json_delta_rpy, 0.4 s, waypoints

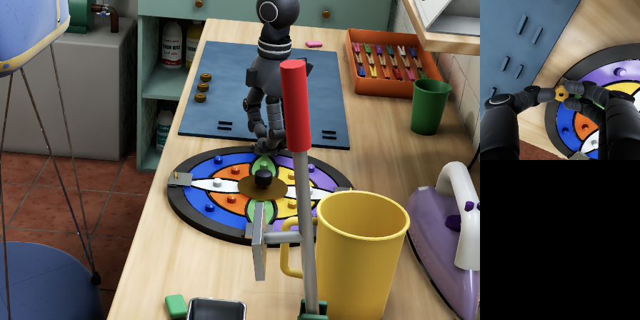R 709 -243 866, 0 0 -100, 60 -80 0, 12, tips 0 -18 157, 15 17 159, -15 17 159. Base. Camera 869 -1579 1522, -14 88 -46, 98 19 7

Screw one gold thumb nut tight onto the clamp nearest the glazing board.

{"arm": {"position": {"x": 1.6, "y": -0.5, "z": -0.4}, "rotation": {"roll": -0.1, "pitch": 0.1, "yaw": -45.6}, "grip": 0.00, "thumb": {"thumb_x": 0.0, "thumb_y": 11.5, "thumb_z": -5.5}, "index": {"index_x": 0.0, "index_y": -8.8, "index_z": -4.3}, "middle": {"middle_x": 0.0, "middle_y": -9.0, "middle_z": -5.0}}, "base": {"forward": 0.1, "left": 0.0, "turn_left": 0.0}}
